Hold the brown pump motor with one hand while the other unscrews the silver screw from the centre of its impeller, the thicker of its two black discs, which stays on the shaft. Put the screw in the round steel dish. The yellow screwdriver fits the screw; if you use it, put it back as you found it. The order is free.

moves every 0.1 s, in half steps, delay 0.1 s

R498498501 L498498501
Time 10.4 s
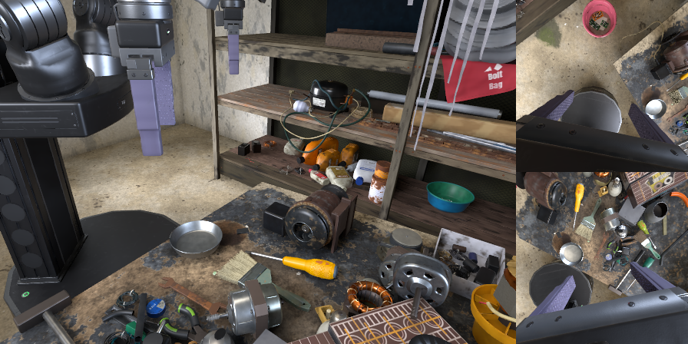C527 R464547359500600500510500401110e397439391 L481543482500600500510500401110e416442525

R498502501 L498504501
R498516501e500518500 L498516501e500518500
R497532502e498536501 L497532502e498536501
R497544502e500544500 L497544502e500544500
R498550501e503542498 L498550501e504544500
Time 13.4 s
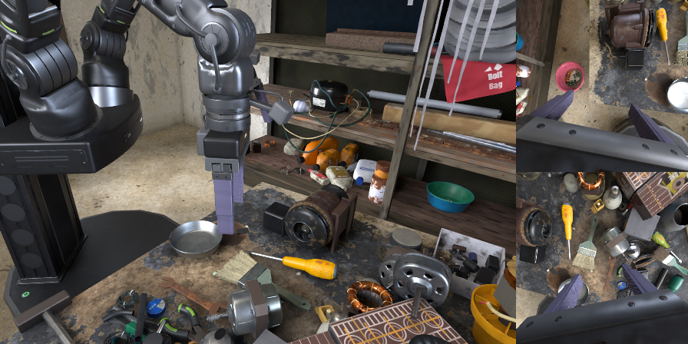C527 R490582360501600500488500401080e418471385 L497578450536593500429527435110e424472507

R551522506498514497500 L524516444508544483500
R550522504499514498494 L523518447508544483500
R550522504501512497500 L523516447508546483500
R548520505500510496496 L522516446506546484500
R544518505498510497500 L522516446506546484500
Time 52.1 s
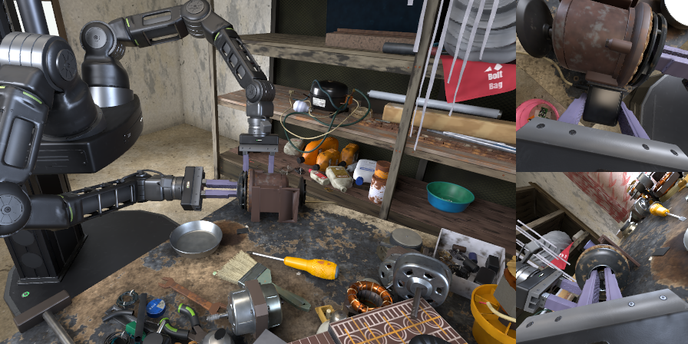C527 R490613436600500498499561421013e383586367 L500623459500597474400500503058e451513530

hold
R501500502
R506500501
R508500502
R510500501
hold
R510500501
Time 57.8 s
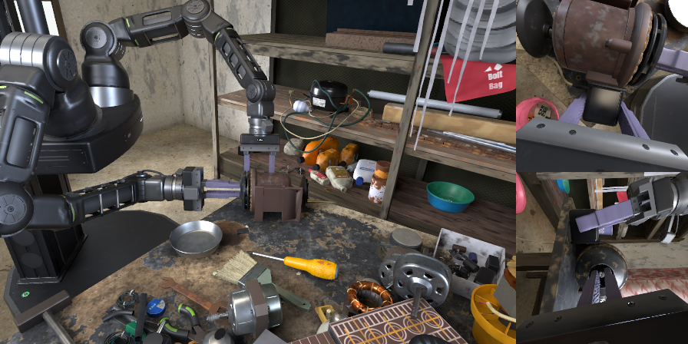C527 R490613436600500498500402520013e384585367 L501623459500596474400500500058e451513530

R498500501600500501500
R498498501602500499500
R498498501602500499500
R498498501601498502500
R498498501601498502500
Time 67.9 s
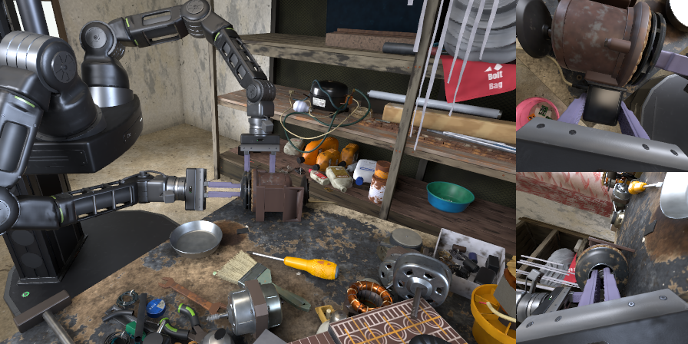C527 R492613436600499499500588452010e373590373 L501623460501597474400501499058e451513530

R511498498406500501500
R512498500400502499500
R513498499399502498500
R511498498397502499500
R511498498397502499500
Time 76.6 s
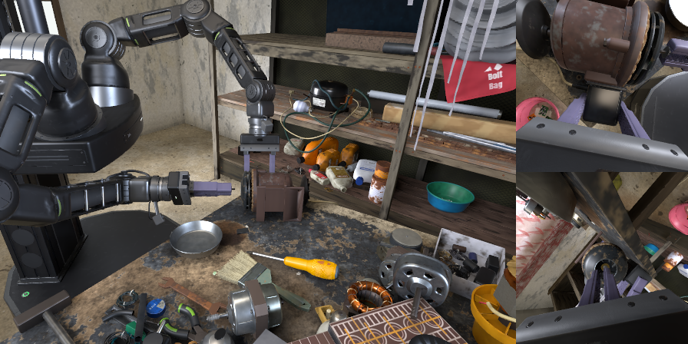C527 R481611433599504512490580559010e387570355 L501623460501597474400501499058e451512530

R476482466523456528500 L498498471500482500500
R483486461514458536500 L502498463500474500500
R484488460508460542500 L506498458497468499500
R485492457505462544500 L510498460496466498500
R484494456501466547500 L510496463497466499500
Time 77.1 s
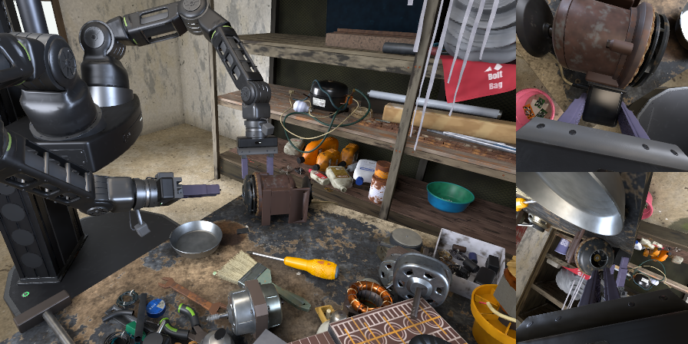C527 R474606423582525552445558560010e393521346 L500623454505597476402500481058e451510523

R483498454500470548500 L507496467497466499500
R484508453489480550500 L507496467497466499500
R485518450476492551500 L511496465497468499500
R485522450469500548500 L515496457497468499500
R484524453470502545500 L522496448497466499500
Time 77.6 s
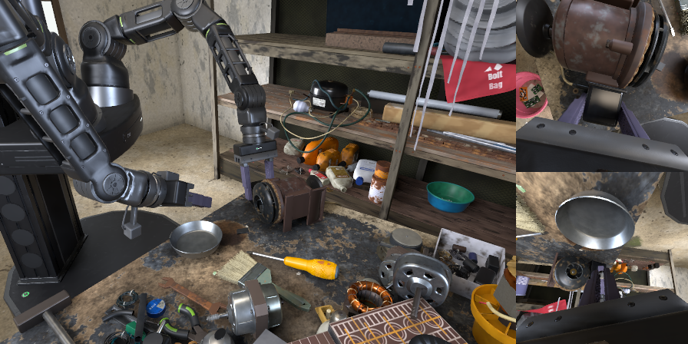C527 R470608411552556565415529544010e407488361 L502623445512597478411500454058e449507511

R488520458474502540500 L526496441499470498500
R489516464477502534500 L531496437498474497500
R490512473479502527500 L532496435498476497500
R493508481485500521500 L532496435498478497500
R494504490 L531496440498482497500
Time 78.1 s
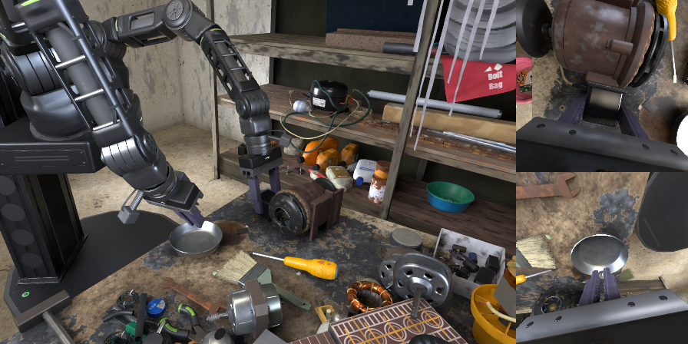C527 R466613400526584547409505541010e415478374 L507623431517597483429500430058e447514494

R494502499498500504500 L528496444497484495500
L524496452497486495500
L519496462497490495500
R499498503 L514496474
hold
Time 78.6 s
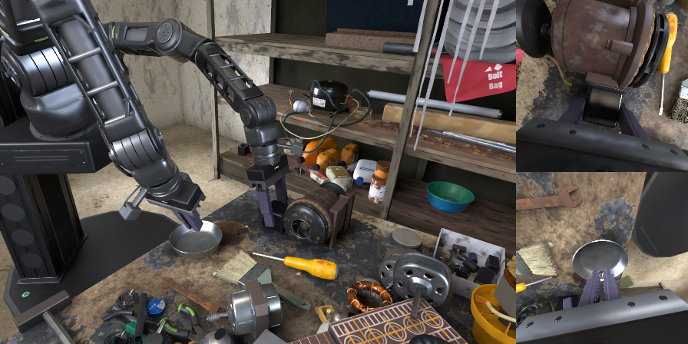C527 R465614397520588543409500542010e417477376 L513623418520597487444500417057e443526482

hold
hold
R498510501
R498524501
R498528501
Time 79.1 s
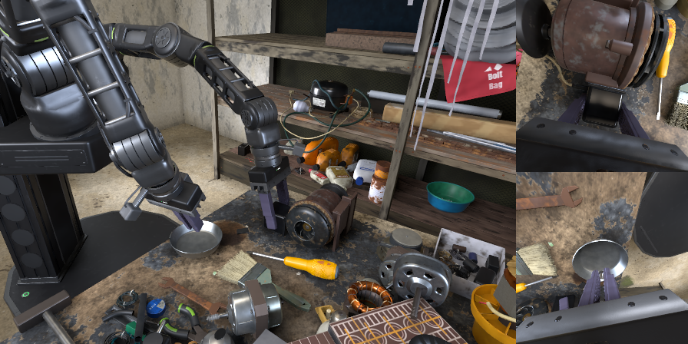C527 R465615397520588543409500542010e418478376 L514623416521597486445500416058e443528481

R498526501
R498524501
R498520501
R500514500
R500510500500500500518 L502494496499504498530
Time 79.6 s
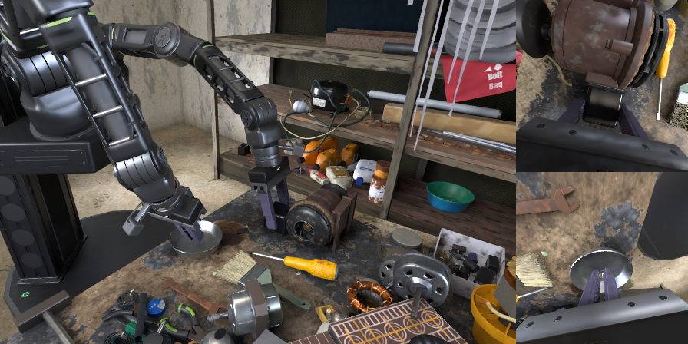C527 R465623398519588543409500541010e421484372 L514623416521597486445500416058e443527481

hold
hold
hold
hold
hold
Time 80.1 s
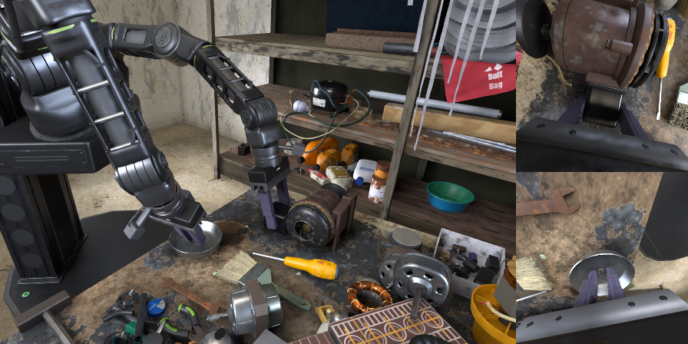C527 R465624398519588543409500541023e422485371 L514623416521597486445500416058e443527481

hold
hold
L498498501
hold
hold
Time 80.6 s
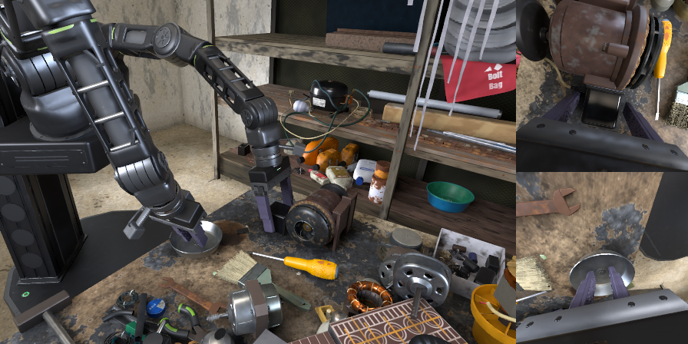C527 R465624397519588543409500541028e422485371 L515623416522597486444500417087e443528481

hold
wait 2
R498478501 L495482503
R498456501 L490462506
R498438501 L486444509
R498428501 L483434511
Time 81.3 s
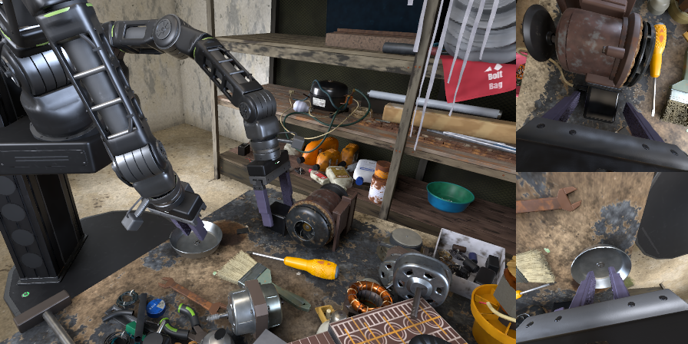C527 R465618398520588543409500542028e420481374 L513618416522596485444500417088e443523482

R498428501 L481428512
R498434501 L481428512
R498446501 L483436511e495454522
R498462501 L486446509e496466519
R499480503 L491456508
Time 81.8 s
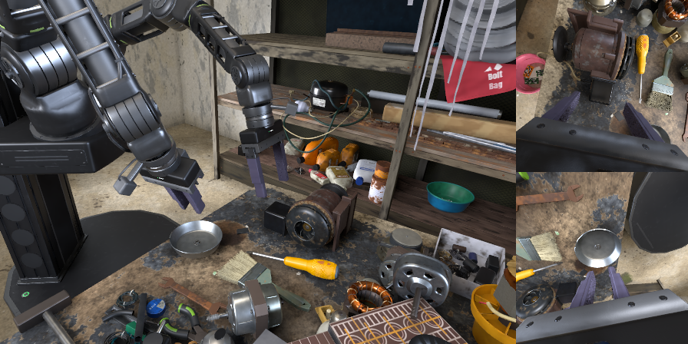C527 R465601397520588543409500542028e410469383 L509600419522596485444500417088e442505488

L492466505
R498498501 L492482503
hold
hold
hold
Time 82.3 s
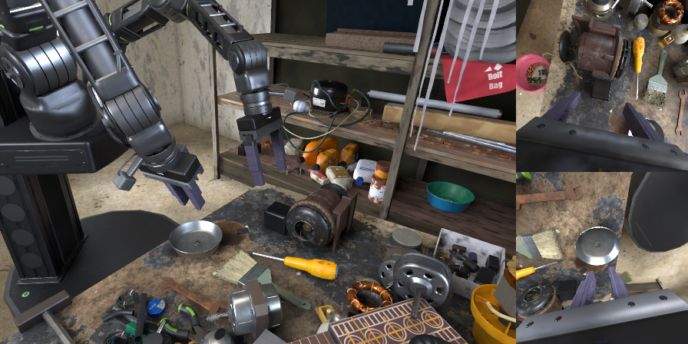C527 R465599397519588543409500541028e409468384 L508594420522597486444500417088e441500491

hold
hold
hold
hold
hold
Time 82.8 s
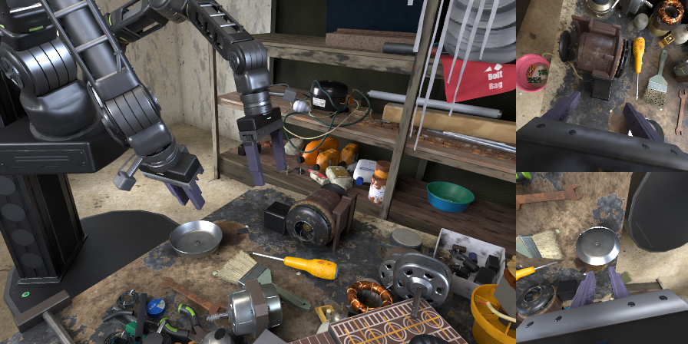C527 R465600397519588543409500541028e409468384 L508594420522597486444500417088e441500491

done
